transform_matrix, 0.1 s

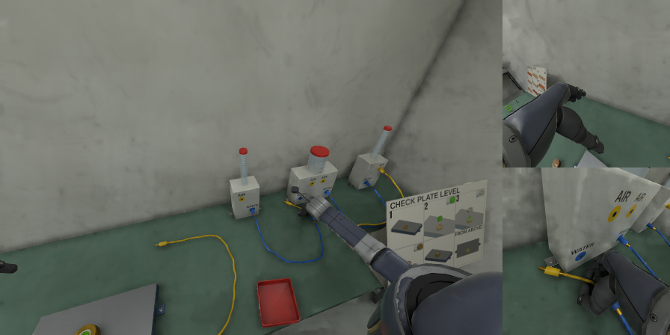R 562 -417 -4, 29 18 -94, 54 -84 0, 5, tips 17 31 106, 18 58 108, 6 43 74, -10 40 66, -21 39 60. L 440 420 313, 47 -12 -87, -62 -75 -23, 96, tips 15 12 123, 21 -106 124, 4 -106 125, -13 -107 122, -28 -104 102. Base. Camera 115 -25 665, 76 -24 -61, -30 -95 0
right matrix: 0.791 0.540 0.288 0.562 0.508 -0.842 0.183 -0.417 0.341 0.002 -0.940 -0.004; gripper: 0.005; thumb: 0.017 0.031 0.106; index: 0.018 0.058 0.108; middle: 0.006 0.043 0.074; ring: -0.010 0.040 0.066; little: -0.021 0.039 0.060
left matrix: 0.624 -0.622 0.473 0.440 -0.652 -0.748 -0.124 0.420 0.431 -0.231 -0.872 0.313; gripper: 0.096; thumb: 0.015 0.012 0.123; index: 0.021 -0.106 0.124; middle: 0.004 -0.106 0.125; ring: -0.013 -0.107 0.122; little: -0.028 -0.104 0.102
base: 0.000 0.000 0.000

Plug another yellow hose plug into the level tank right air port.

right matrix: 0.792 0.540 0.287 0.561 0.508 -0.842 0.184 -0.417 0.340 0.000 -0.940 -0.006; gripper: 0.000; thumb: 0.017 0.035 0.106; index: 0.018 0.053 0.108; middle: 0.006 0.044 0.074; ring: -0.010 0.040 0.067; little: -0.020 0.039 0.059
left matrix: 0.624 -0.622 0.473 0.440 -0.652 -0.748 -0.124 0.420 0.431 -0.231 -0.872 0.314
